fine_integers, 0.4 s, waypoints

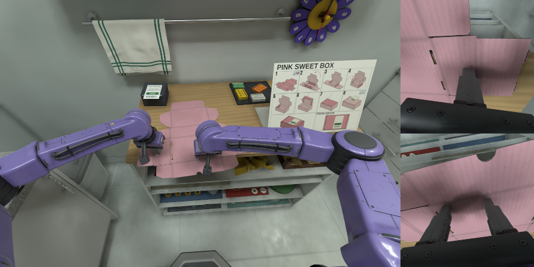R 506 -49 869, 35 2 -94, -6 100 0, 60. L 534 146 868, 21 -10 -97, 16 98 -7, 0. Base. Camera 126 -6 1440, 65 -3 -76, -5 -100 0
50615,-4854,86916,-841,27806,155,6005,53424,14557,86769,2290,29059,-1254,0,0,0,0

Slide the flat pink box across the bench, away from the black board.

48424,-4062,86311,-252,27915,71,6000,52928,15181,86276,2266,29002,-1180,0,0,0,9
